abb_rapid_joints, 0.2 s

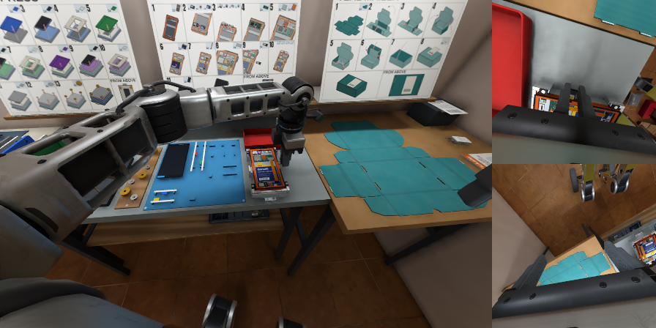R joints 121 69 -86 126 -60 109 -117, 295 -260 246, 0 0 -100, 0 100 0, 110. L joints 83 8 -87 64 -97 87 -12, 525 5 36, 2 -4 -100, -93 -36 -1, 14. Torso joints 355. Base. Head 15 45. Camera 119 21 408, 68 18 -71, 26 -97 0
T_ROB_R: MoveAbsJ [121.5,68.7,-86.4,126.3,-60.1,108.7,-116.9], vmax, fine, tool0;
T_ROB_R: g_MoveTo 110.0;
T_ROB_L: MoveAbsJ [83.1,7.6,-86.8,64.3,-97.0,86.7,-12.2], vmax, fine, tool0;
T_ROB_L: g_MoveTo 14.3;
Set_torso [355.2];
Set_base [0.0,0.0,0.0];
Set_head [15.0,45.0];

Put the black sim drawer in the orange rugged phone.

T_ROB_L: MoveAbsJ [83.1,9.1,-86.8,66.4,-97.0,86.8,-11.7], vmax, fine, tool0;
T_ROB_L: g_MoveTo 10.7;
